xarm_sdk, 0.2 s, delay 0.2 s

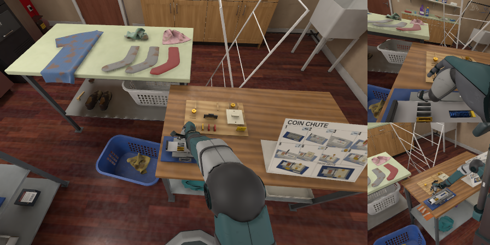R -26 694 90, -44 25 -86, 50 87 0, 30, tips 15 16 124, 15 78 125, 7 44 74. Base. Head 85 55. Camera -54 245 826, 5 57 -82, 100 -9 0
arm.set_servo_cartesian([-26.3, 694.5, 90.0, -180.0, -30.5, 150.3])
arm.set_gripper_position(268)
arm.move_thumb(15.1, 15.9, 124.3)
arm.move_index(14.7, 78.3, 125.2)
arm.move_middle(6.5, 43.9, 73.9)
base.move(0.0, 0.0, 0.0)
head.move(84.9, 54.9)

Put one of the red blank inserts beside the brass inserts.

arm.set_servo_cartesian([-26.0, 694.6, 89.8, -180.0, -30.5, 150.2])
arm.set_gripper_position(269)
arm.move_thumb(15.3, 16.2, 124.3)
arm.move_index(14.7, 78.5, 125.2)
arm.move_middle(5.7, 44.0, 73.5)
base.move(119.5, 6.6, 6.5)
head.move(84.8, 54.9)
